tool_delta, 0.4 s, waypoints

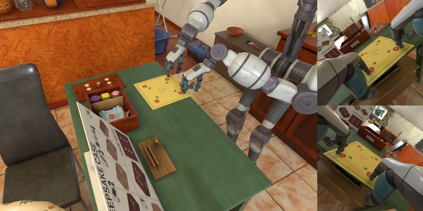R 90 676 1053, -1 100 -2, -83 -1 -56, 31, tips 21 22 153, 22 93 154, 9 55 93. L 175 676 881, 0 100 0, 95 0 31, 31, tips 21 -22 153, 22 -92 154, 9 -54 93. Base. Camera 695, 0 67 74, 100 0 0

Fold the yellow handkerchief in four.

R506509512443500499490t500508500i501492500m500500500 L506492513557501500490t500492500i501509501m500500500 B500500500
